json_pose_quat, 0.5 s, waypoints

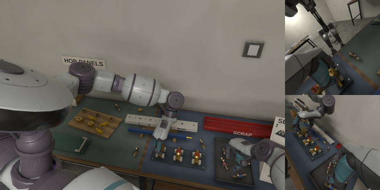R 689 -323 98, 3 12 -99, 70 70 11, 28, tips 21 24 153, 22 91 155, 9 54 93. L 621 3 59, 1 -1 -100, 99 13 1, 26, tips 22 -35 153, 34 -80 155, 9 -83 154. Base. Camera -62 -386 954, 66 47 -59, 56 -83 -3
{"right": {"position": [0.689, -0.323, 0.098], "rotation": [0.010, -0.379, -0.923, -0.061], "gripper": 0.028, "thumb": [0.021, 0.024, 0.153], "index": [0.022, 0.091, 0.155], "middle": [0.009, 0.054, 0.093]}, "left": {"position": [0.621, 0.003, 0.059], "rotation": [0.008, 0.660, 0.751, -0.002], "gripper": 0.026, "thumb": [0.022, -0.035, 0.153], "index": [0.034, -0.080, 0.155], "middle": [0.009, -0.083, 0.154]}, "base": [0.000, 0.000, 0.000]}

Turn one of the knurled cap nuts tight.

{"right": {"gripper": 0.027, "thumb": [0.021, 0.025, 0.153], "middle": [0.009, 0.055, 0.093]}, "left": {"position": [0.623, 0.002, 0.060], "rotation": [-0.001, 0.822, 0.570, 0.005], "gripper": 0.012, "thumb": [0.023, -0.048, 0.149], "index": [0.033, -0.072, 0.152], "middle": [0.009, -0.075, 0.151]}}
